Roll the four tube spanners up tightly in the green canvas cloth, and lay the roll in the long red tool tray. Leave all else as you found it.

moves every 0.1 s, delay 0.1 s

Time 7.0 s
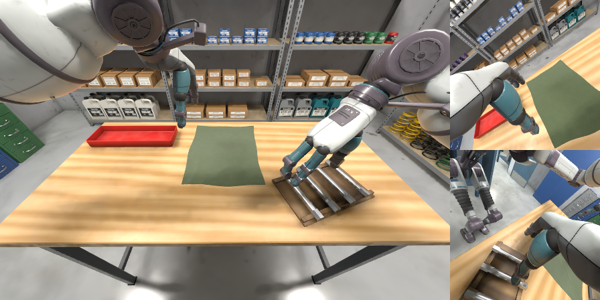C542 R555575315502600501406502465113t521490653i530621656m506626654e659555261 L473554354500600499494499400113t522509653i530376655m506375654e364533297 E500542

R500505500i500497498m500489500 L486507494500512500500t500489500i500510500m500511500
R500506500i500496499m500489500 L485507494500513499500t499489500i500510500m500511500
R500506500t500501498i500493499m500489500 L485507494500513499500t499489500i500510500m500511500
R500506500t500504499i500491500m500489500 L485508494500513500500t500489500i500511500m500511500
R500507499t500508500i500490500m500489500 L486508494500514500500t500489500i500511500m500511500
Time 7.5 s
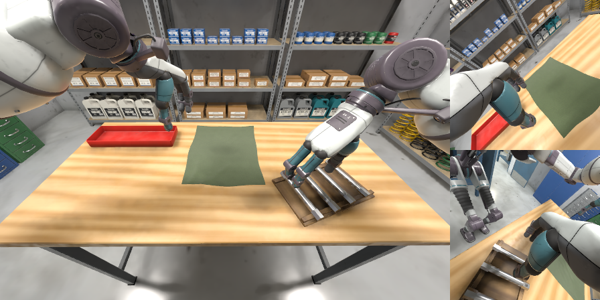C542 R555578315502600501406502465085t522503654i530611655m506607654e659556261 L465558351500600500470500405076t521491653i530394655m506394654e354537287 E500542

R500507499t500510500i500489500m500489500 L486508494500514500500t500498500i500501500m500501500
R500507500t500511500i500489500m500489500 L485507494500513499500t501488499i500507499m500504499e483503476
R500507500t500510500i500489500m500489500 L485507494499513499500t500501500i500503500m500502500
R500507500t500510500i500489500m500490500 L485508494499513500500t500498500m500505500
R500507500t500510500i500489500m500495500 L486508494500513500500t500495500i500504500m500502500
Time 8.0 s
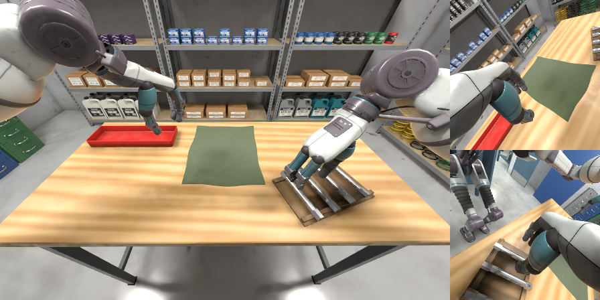C542 R555582315502600501406502465057t522516653i530596655m506591655e659557260 L458561348500600500449500414057t522479653i530404654m506401654e346540275 E500542

R500507500t500510500i500495500m500497500 L486508494500513500500t501482498i500511498m500505499
R500506500t500510500i500495500 L485508494500513500500t500499500i500501500m500501500
R500506500t500506499i500495499m500496499 L485507494500513500500t500505500i500496500
R500506500t500500499i500498500m500499500 L485507494499513499500t499510501i500493501m500498501
R500506500t500501500 L485507495499513500500
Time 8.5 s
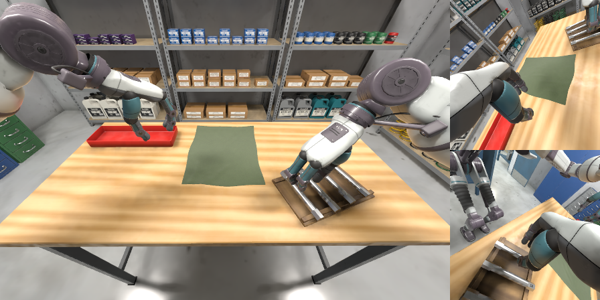C542 R555585315502600501406502465032t522531653i530583654m506583654e659558259 L449566344500600501428500430052t522477653i530406654m506405654e340542266 E500542

R500505500t500508499i500496500m500498500 L485508495500513500500
R500504500t501518496i500489497m500495498 L486508494500513500500
R500504500t499500500i500501500m500501500 L486507494499512500500
R500504500 L487506495499512500500
R500505500t499491502 L489506496500511500500
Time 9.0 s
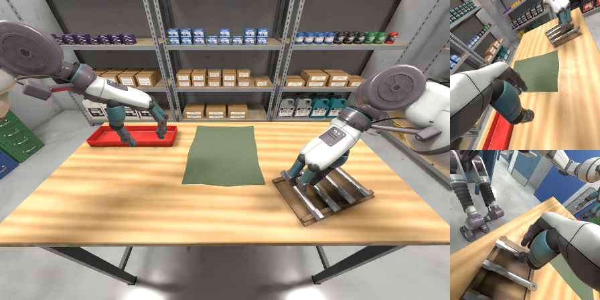C542 R555588315502600501406502465017t522541651i529577653m506581653e660559258 L442569342500600500415500447056t521480653i530404655m506404655e337544258 E500542

R500504500 L490506496500509500500e497498493
R500503500 L491505496500507500500
R500503500 L492503497500507500500
R500503500 L494503497499506500500
L496503498499504500500
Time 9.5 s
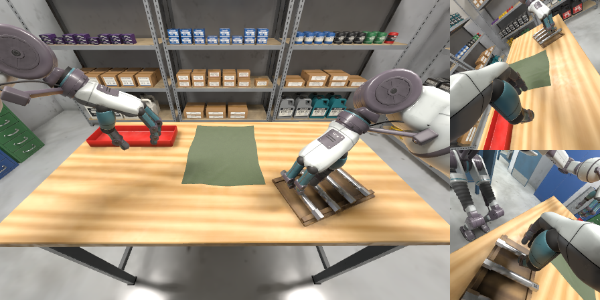C542 R555589314502600501406502465031t521532653i530584655m506584654e660560258 L437572339500600501407501463056t521480653i530404655m506404655e335544254 E500542

R500501500 L498502499
hold
hold
hold
R500501501
R499503502
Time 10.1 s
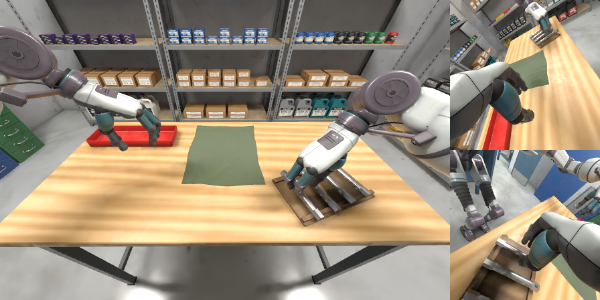C542 R555590314502600501406502465031t521532653i530584655m506584654e660560258 L436572339501600500406500466056t521480653i530404655m506404655e335544254 E500542

R499505502e500499500
R499506501
R499505501
R499506500
R500506501
